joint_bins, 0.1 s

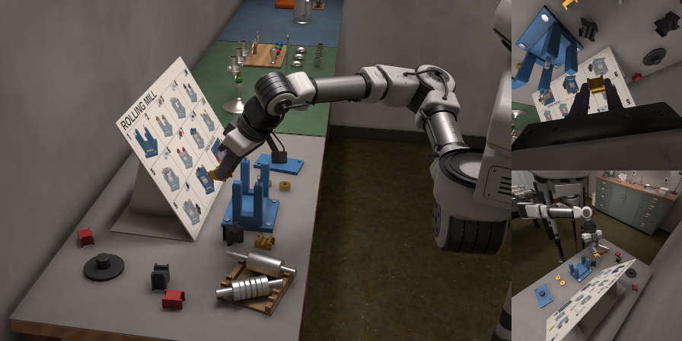R joints 72 104 -74 121 -94 79 -119, 734 -60 174, 49 -3 -87, 11 99 3, 28. Torso joints 605. Base. Camera 227 910 788, 36 -79 -49, -91 -42 1

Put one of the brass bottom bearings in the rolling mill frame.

139 124 130 132 131 120 107 0 128 128 128 128
